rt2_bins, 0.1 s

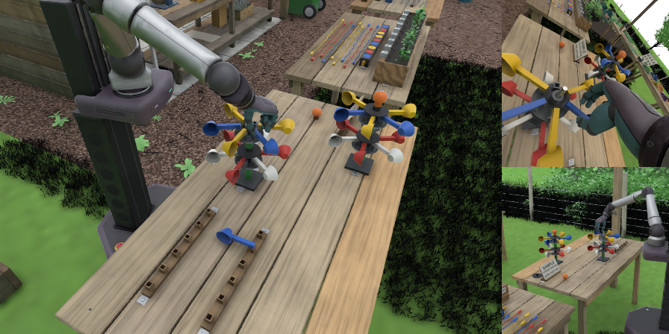R 551 -163 259, 5 3 -100, 66 75 6, 25, tips 15 27 124, 24 66 125, 6 67 125, -10 41 59, -22 41 54. Base. Camera 695 -961 827, -15 73 -66, 97 22 2

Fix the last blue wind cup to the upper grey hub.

0 124 112 127 126 126 134 185 128 128 128 128 128 128 128 128 128 128 128 128 127 128 127 128 128 128
